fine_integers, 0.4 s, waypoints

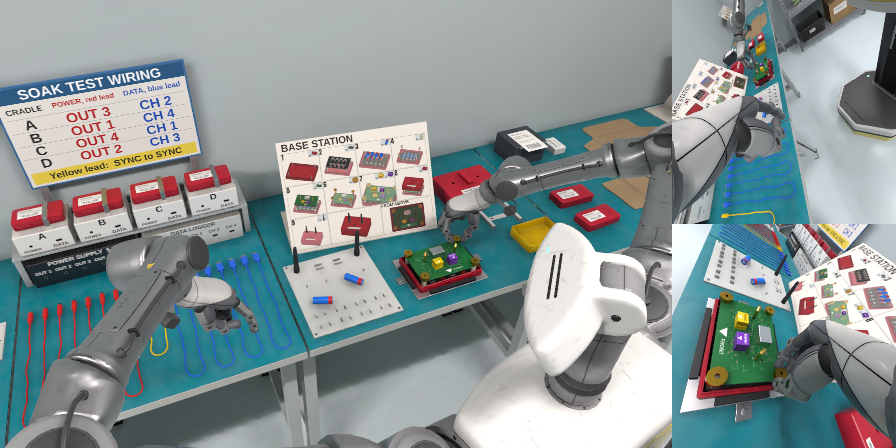R 613 -375 53, 0 -1 -100, 69 73 0, 14, tips 16 34 134, 26 64 135, 6 65 136, -11 47 60. L 512 322 230, 0 14 -99, -6 99 14, 0, tips 27 -85 102, 31 -119 131, 6 -44 70, -11 -41 63. Base. Camera -113 455 998, 65 -40 -65, -54 -84 -1
61317,-37540,5314,11619,29105,-98,1387,1592,3442,13393,2591,6385,13521,620,6512,13562,-1064,4706,6006,51154,32247,23040,-1013,31255,2252,0,2718,-8533,10228,3120,-11880,13093,557,-4363,7036,-1061,-4109,6333,0,0,0

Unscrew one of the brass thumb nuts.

61374,-37573,5323,1764,31362,-28,40,1682,4790,13007,2450,5798,13349,613,5738,13172,-1063,4713,6008,51208,32107,23090,-1011,31259,2289,0,2726,-8549,10264,3119,-11896,13088,632,-4332,6964,-1049,-4025,6407,7,-4,2
